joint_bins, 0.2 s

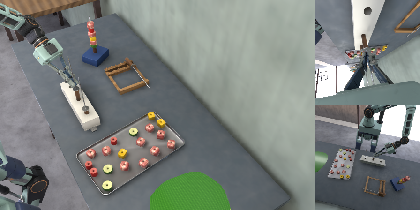R joints -83 54 -44 107 -13 54 124, 419 158 144, 28 -72 -63, 93 36 0, 3. Torso joints 376. Base. Camera 212 -843 1042, 36 58 -73, 86 -52 1

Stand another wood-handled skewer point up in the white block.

129 130 129 128 129 127 129 0 128 128 128 128
